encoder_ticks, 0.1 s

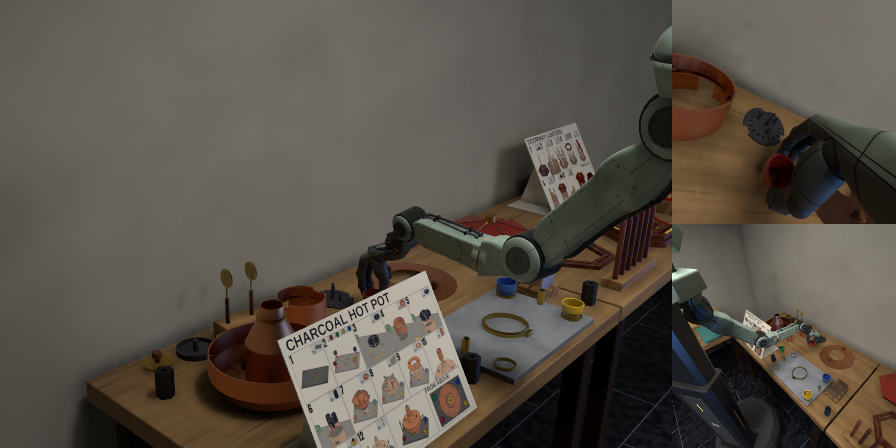R joints 44 34 57 -10 -55 16, 592 -515 54, 0 0 -100, 54 -84 0, 48, tips 20 22 148, 31 89 150, 8 88 150, -14 49 76. Torso joints 654. Base. Camera 535 1250 872, 9 -94 -34, -99 -10 2
2553,2436,2700,1937,1420,2231,48,20,22,148,31,89,150,8,88,150,-14,49,76,654,0,0,2048

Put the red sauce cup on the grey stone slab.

2564,2395,2819,1979,1347,2160,33,21,33,147,30,82,149,8,82,148,-14,49,74,654,0,0,2048
